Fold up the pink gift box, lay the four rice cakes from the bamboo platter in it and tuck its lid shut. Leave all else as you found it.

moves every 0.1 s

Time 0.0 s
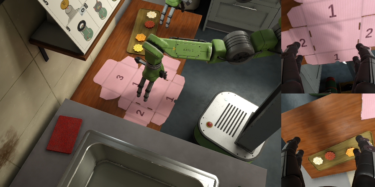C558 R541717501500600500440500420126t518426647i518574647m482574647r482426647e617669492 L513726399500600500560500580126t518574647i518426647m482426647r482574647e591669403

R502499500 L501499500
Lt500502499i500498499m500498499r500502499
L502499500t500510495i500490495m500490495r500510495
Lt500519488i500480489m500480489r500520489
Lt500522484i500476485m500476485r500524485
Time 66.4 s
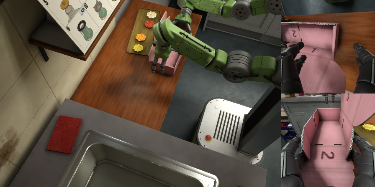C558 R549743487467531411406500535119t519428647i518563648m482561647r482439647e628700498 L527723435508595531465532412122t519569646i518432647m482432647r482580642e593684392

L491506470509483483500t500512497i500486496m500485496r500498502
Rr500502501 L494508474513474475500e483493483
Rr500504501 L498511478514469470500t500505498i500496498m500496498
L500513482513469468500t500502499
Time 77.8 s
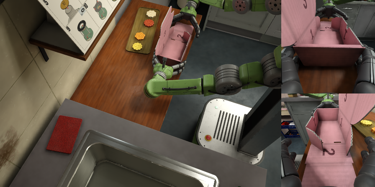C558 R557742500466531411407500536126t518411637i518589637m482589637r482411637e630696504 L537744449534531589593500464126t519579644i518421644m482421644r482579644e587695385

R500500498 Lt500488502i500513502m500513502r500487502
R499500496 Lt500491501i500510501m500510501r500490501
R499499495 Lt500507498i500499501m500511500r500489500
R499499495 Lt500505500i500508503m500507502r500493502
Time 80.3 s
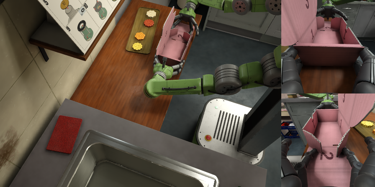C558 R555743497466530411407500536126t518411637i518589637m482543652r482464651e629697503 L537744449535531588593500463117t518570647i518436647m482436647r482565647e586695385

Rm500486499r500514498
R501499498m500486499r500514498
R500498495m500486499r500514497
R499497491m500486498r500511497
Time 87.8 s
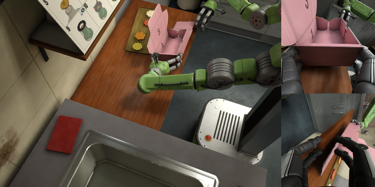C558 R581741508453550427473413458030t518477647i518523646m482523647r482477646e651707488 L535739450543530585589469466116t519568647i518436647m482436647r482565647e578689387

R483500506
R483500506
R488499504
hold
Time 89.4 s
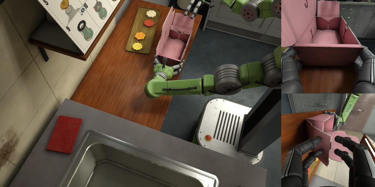C558 R562721504453527416499405470030t518477647i518523646m482523647r482478647e641703497 L537744449534530589593500464116t519568647i518435647m482435647r482565647e587695385

R476482465491498500500t500501498r500501500
R477487459491498498500t500501498r500499500 Lt499481504i500537502m500539501r500457501
R482492465491497497500r500498500
R488495476490496498500t500499501r500499500
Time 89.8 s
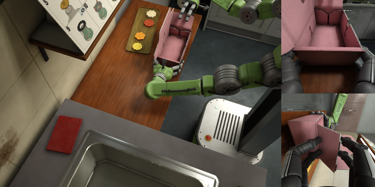C558 R554716491458518411497402482029t518478644i518523646m482523647r482476646e638703494 L536743448534528590593500464117t518568646i518435645m482435647r482565647e586695385

R496499495487496501500t500498503r500501500
R503504510485496504500t500498504r500501501 Li500541503m500541501r500459501
R505512512487497504500t499500504r500503501
R504518507492498502500t499501503r500505501
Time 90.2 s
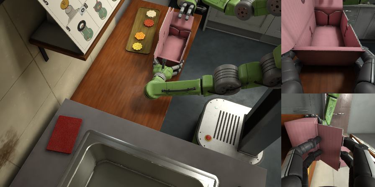C558 R554719494463500407501400499030t518477648i518523646m482523647r482477647e633702499 L536743449534528590593500464117t518568646i518435646m482435647r482565647e586695385

R502521502499500499500
R501520498506500497500t500499496r500499499
R500518496512500495500t501493497r500498499
R500515496518500493500t501492497r500496499
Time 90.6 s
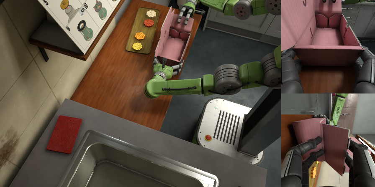C558 R554727494464512408496401489030t519477645i518523646m482523647r482483645e632702500 L537744449534531589593500464117t518568646i518435646m482435647r482565647e586695385

R500512495523499491500t501491498r500491501 L502500501500500500500
R500509494526499490500t500498500r500487503
R499507493528500490500t500502502r500487503
R499505491528500491500t499505502r500487503
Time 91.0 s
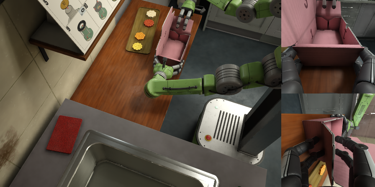C558 R554730492468550419484413453033t519474646i518523646m482523647r482484642e634702495 L537744449534532588593500464116t518568647i518436646m482435647r482565647e587695385

R500505491528500492500r500487503
R500506491528501493500t500502501r500487504
R500507491528501492500r500488503
R498503493528502492500r500496502 Li500539502r500458501
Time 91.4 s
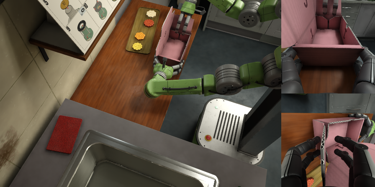C558 R553733490474581447475441423032t519475647i518523646m482523647r482473645e635702488 L537744449534532588593500464116t518568647i518436646m482435647r482565647e587695385

R499504493528502492500t500503500r500502502
R499505494527502492500t499505500r500504502
R499508494526502492500t499507499
R499511494525503492500t499507498r500505499
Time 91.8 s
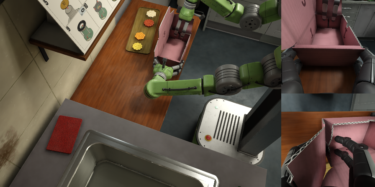C558 R553735490482597482468477408027t518481647i518523646m482523647r482475647e633702482 L536744448534531589593500464116t518568647i518435646m482435647r482565647e586695385

R499514492522503492500t500503498r500506499
R499513494520502493500t501499499
R500506498512501496500t501496500r500501500
Rt502494501r500497500
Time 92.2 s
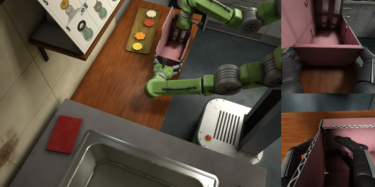C558 R552740487490599503465499406029t519478646i518523646m482523647r482479646e631703477 L537744449534531589593500464116t518568647i518436646m482435647r482565647e587695385

Rt501494502r500495501
Rt500499501
Rt499502500r500499500
Rr500501499
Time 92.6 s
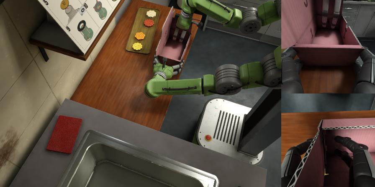C558 R552740488490599503465499406031t519476647i518523646m482523647r482476647e631703477 L537744449534531589593500464116t518568647i518436646m482435647r482565647e587695385

Rr500502500
Rt500501500r500501500
R501500501
hold
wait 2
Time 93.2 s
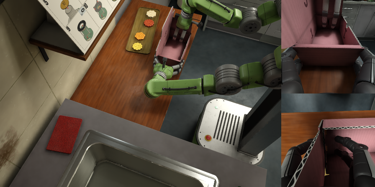C558 R552740488490599503464500407030t519477647i518523646m482523647r482477647e631703477 L537744449534531589593500464116t518568647i518436646m482435647r482565647e587695385

R502489501498500500500
R503477501494499501500
R503469502491499502500
R503467503488499502500
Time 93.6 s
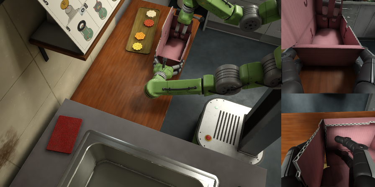C558 R553732488489599496465492407030t519477647i518523646m482523647r482476647e630699478 L537744449534531589593500464116t518568647i518436646m482435647r482565647e587695385

R502469504484499504500r500501500e500477511 L501500500e499501500
R502473504480500506500t499501499r500502500 Le500502500
R502477505474500509500r500503499
R502481505468501512500t499502499r500504499
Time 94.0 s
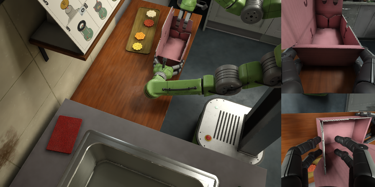C558 R553720489480592467468462413030t518477646i518523646m482523647r482477647e632692484 L537744449534531589593500464116t518568647i518436646m482435647r482565647e587696385

R502487506464501514500t500502499
R502491505463501515500t501501500r500502500
R500497501462500515500t502500501r500499500
R499501498462499516500
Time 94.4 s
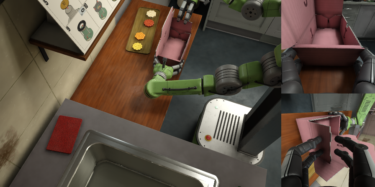C558 R553715490464557426480418446030t519477646i518523646m482523647r482479646e636694491 L537744449534531589593500464116t518568647i518436646m482435647r482565647e587696385

R499503496465500516500t501500501r500497500
R499503495471500513500
R499502496483500507500t499501500r500499500
R500500498494500503500t498501499
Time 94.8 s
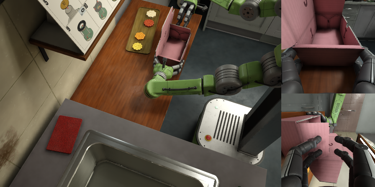C558 R552715488458516411496401484029t519478647i518523646m482523647r482476646e636698494 L537744449534531589593500464116t518568647i518436646m482435647r482565647e587696385

Rt497500499
Rt497498499
Rt498497500
R502501505495499502500t500496501
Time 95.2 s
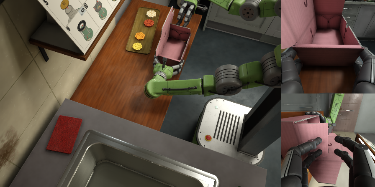C558 R552715488458515411497401485029t516478646i518523646m482523647r482477646e636698494 L537744449534531589593500464116t518568647i518436646m482435647r482565647e587696385

R505502514488497504500t503495502
R506507516485496504500t505495502
R505513512488496504500t506498502
R503516506494496503500t505501501
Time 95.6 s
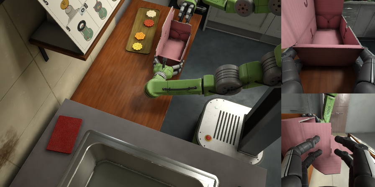C558 R554718494462497407503400503034t521474648i518523646m482523647r482477646e631696501 L537744449534531589593500464116t518568647i518436646m482435647r482565647e587696385

R502517502t501505500
R501516499505499498500t496507498
R500514497510500496500t494506497
R500508498509501497500t494503496
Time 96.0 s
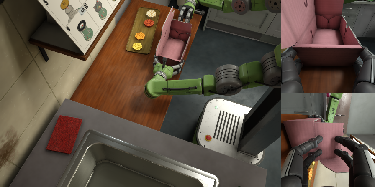C558 R554725494465502406501400498026t519481646i518523646m482523647r482477646e629696503 L537744449534531589593500464116t518568647i518436646m482435647r482565647e587696385

Rt497498499r500500501
Rt500496501
Rt502496502r500496502
Rr500494502
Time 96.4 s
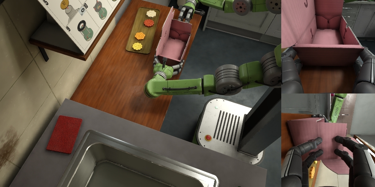C558 R554726494464505407500400494028t517479646i518523646m482523647r482479646e630697502 L537744449534532589593500464116t518568647i518436646m482435647r482565647e587696385

Rr500493502
R500501498503500499500r500492502
R500505497511500495500r500492501
R500508496518500491500
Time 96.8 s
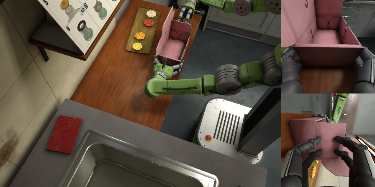C558 R554727494464513408497401487029t518478646i518523646m482523647r482477647e631697501 L537744449534532588593500464116t518568647i518436646m482435647r482565647e587696385

R499509494522500490500r500493500
R498507494523500490500i500499500r500503499
R499504494525500491500i500498501r500506499
R499502494527500493500i500497501m500498500
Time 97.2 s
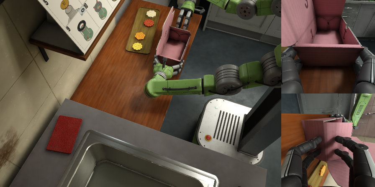C558 R553731492468547418484412456030t518478646i518524647m482524647r482474647e633697495 L537744449534532588593500464116t518568647i518436646m482435647r482565647e587696385

R499502493528501493500i500496500
R499502492528501493500i500493499m500499500
R499503492528501493500i500490498
R499504492528502492500i500489497m500501500
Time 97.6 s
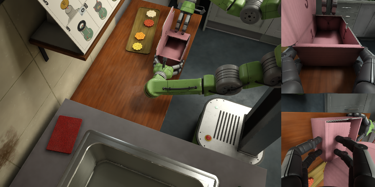C558 R553733490473579444475438425030t518478646i518524648m482522647r482476647e635698487 L537744449534532588593500464116t518568647i518436646m482435647r482565647e587696385

R499505493528502492500i500490497
R499506494527502492500i500493497 Li501540502r501459501
R499509495526502492500i500497498
R499511496524502492500i500502500
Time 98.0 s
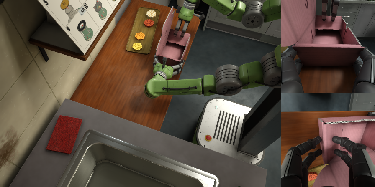C558 R552736489482596480467475409023t518478646i518517644m482523647r482476647e634698481 L537744449534532588593500464116t518568647i518436646m482435647r482565647e587696385

R499512497521502493500i500508502
R500511498517502494500i500510503
R501507499510501497500i500508503
Ri500504502
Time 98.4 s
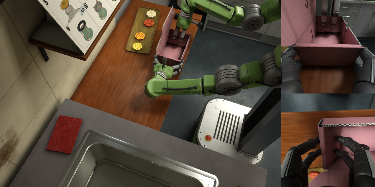C558 R552740488490599504464500407034t518478646i518528647m482523647r482476647e632698477 L537744449534532588593500464116t518568647i518436646m482435647r482565647e587696385

Ri500498501m500499500
Ri500493499m500498500
Rt500503500i500496498m500501500r500505499 Lt500489504i500526504m500527503r500473503
R502502500500500499500t500504500m500501500 Lt500497501i500506502m500506502r500494502
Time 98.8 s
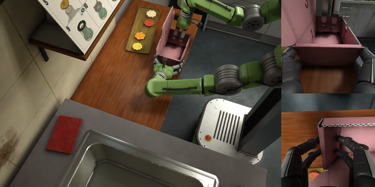C558 R552740488490599504464500407032t518478646i518527648m482523646r482477647e632698477 L537744449534532588593500464117t518569647i518436646m482435647r482565647e587696385

R502503501r500505500 Lt500499500i500499500m500499500r500501500
R503504502499500499500t500501500i500495499m500496500r500502500 Lt500499500i500499500m500499500r500501500
R503504502t500509497i500481495m500482495r500514495 Lt500500501m500499500
R503504502t500516493i500471490m500473490r500524489
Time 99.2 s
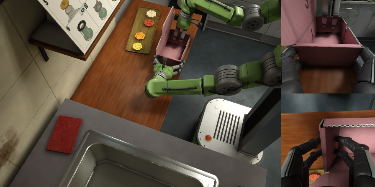C558 R552741489491600503464500407024t518482646i518523646m482520646r482483646e632699477 L537744449534531589593500464123t518571646i518432646m482433647r482567647e587696385

R502503502t500514494i500478491m500478491r500521490
R502502503i500483493r500520491 Lt500497501
R502503503500500499500t500512495i500483493m500482492r500520491 Li500503502r500499501
R503503503t500513494i500482492m500481491r500521490 Li500503501
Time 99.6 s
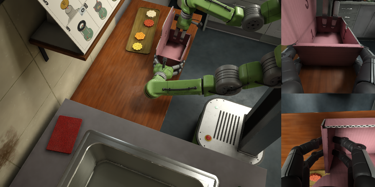C558 R553742489492600503464500407014t518486644i518516644m482515644r482486644e632699477 L537744449534531589593500464124t518571646i518432646m482432647r482567647e587696385

Ri500481492m500480491r500521490 Lt500497500
R502502502t500512495r500521490 Li500504501
Rt500509496i500486494m500484493 Lt500497501i500504502r500499500
R501501500t500510495i500484493m500482492r500519490 Lt500497501
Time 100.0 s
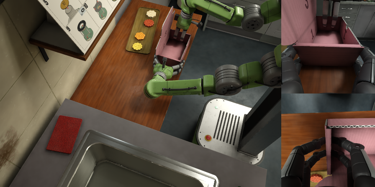C558 R553742490492600503464500407004t518491642i518511642m482511642r482491642e632699477 L537744449534531589593500464122t518570646i518432646m482432647r482568647e587696385

R501503500i500483492m500481491r500520490 Li500505501
R501506500 Li500506501
R501509500 Lt500498501r500499500
hold
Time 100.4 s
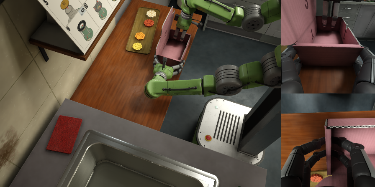C558 R553743490491600504464500407003t518491642i518511642m482511642r482491642e632699477 L537744449534531589593500464121t518569646i518432646m482432647r482567647e587696385

Ri500481491m500480490 Li500506502m500501501
Lm500502501
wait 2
Li500507502
L500500502m500503500
hold
